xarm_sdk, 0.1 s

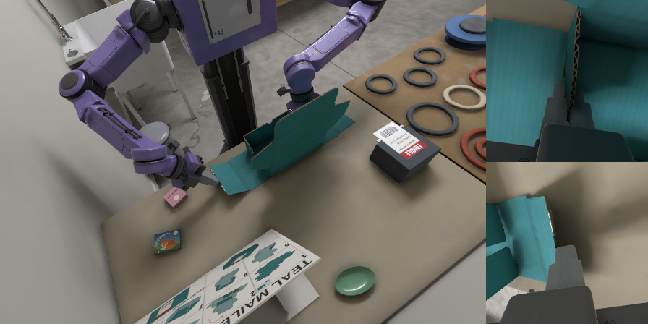R 501 -298 49, 13 52 -84, 7 -85 -52, 0. L 478 61 23, 29 1 -96, 7 -100 1, 7. Base. Camera 890 -285 653, -55 13 -83, 44 88 -15
right.set_servo_cartesian([501.4, -298.5, 48.9, -148.5, -8.7, -0.5])
right.set_gripper_position(0)
left.set_servo_cartesian([477.8, 60.5, 23.5, 179.3, -16.8, 4.5])
left.set_gripper_position(62)
base.move(0.0, 0.0, 0.0)

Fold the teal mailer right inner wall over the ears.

right.set_servo_cartesian([499.8, -274.5, 48.9, -138.0, -7.7, -2.0])
right.set_gripper_position(1)
left.set_servo_cartesian([478.9, 61.0, 20.1, 180.0, -17.0, 4.5])
left.set_gripper_position(0)
